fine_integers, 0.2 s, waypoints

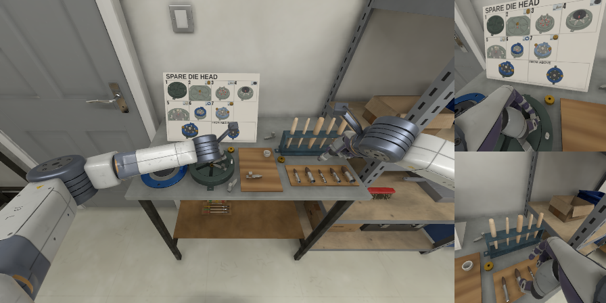R 537 -318 994, 30 30 -91, 71 -71 -1, 27, tips 15 17 124, 15 76 125, 6 44 74, -10 40 66, -21 39 60. L 626 19 897, 25 -42 -87, -85 -53 1, 1, tips 15 -34 124, 16 -56 125, 6 -45 62, -10 -43 56, -22 -42 51. Base. Head 0 43. Camera 133 0 1379, 73 0 -68, 0 -100 0
53692,-31770,99388,-26915,-11096,-5944,2750,1484,1733,12403,1480,7606,12495,628,4359,7431,-1006,4031,6628,-2096,3914,5979,62578,1928,89705,24642,-13583,6333,135,1486,-3416,12414,1605,-5587,12538,624,-4516,6236,-1001,-4298,5561,-2185,-4154,5112,0,0,0,-9,7522

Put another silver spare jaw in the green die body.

53679,-31787,99381,-26907,-11091,-5955,2758,1478,1705,12406,1475,7620,12496,624,4360,7442,-1011,4031,6630,-2060,3916,5990,62550,1910,89697,24638,-13583,6333,26,1486,-3316,12414,1605,-5687,12538,620,-4512,6216,-1021,-4239,5580,-2117,-4072,5170,-1,-2,0,-29,7513
